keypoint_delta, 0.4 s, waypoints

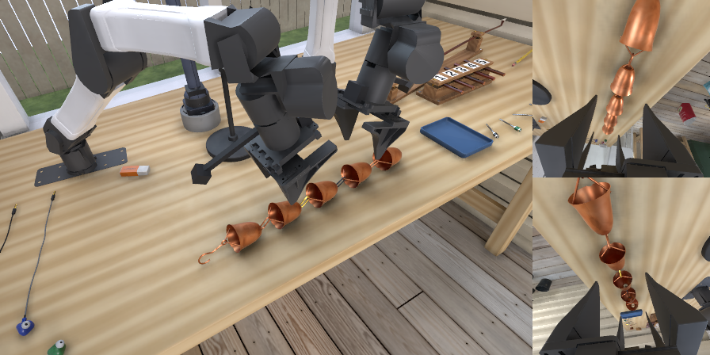R -1 386 420, 30 93 22, -52 -4 86, 75. L 161 381 520, -30 93 -20, 57 1 -82, 75. Camera 470, -4 66 75, 100 6 0

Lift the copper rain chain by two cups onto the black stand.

R505571494507496504498500499 L502573498495497496499499499
